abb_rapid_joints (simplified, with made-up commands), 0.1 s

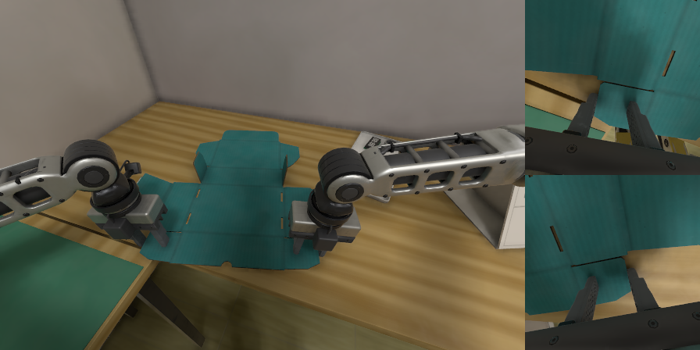R joints 88 43 -104 126 79 -74 92, 330 -117 834, 1 7 -100, -13 -99 -7, 42. L joints 61 57 -71 119 77 -89 51, 373 214 834, -1 -7 -100, -13 -99 7, 42. Torso joints 363. Base. Head -4 43. Camera 123 -6 1242, 73 -5 -68, -7 -100 0
T_ROB_R: MoveAbsJ [88.0,42.9,-104.1,126.1,79.2,-74.2,92.1], v10, fine, tool0;
T_ROB_R: g_MoveTo 41.8;
T_ROB_L: MoveAbsJ [61.3,57.5,-71.3,118.6,76.6,-89.0,51.1], v10, fine, tool0;
T_ROB_L: g_MoveTo 41.9;
Set_torso [363.3];
Set_base [0.0,0.0,0.0];
Set_head [-3.9,42.9];

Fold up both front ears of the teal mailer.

T_ROB_R: MoveAbsJ [88.9,42.6,-102.5,126.2,81.1,-74.2,92.1], v80, fine, tool0;
T_ROB_R: g_MoveTo 40.3;
T_ROB_L: MoveAbsJ [62.1,57.1,-70.2,119.3,78.5,-89.3,51.9], v80, fine, tool0;
T_ROB_L: g_MoveTo 40.3;
Set_base [-0.2,0.0,0.0];
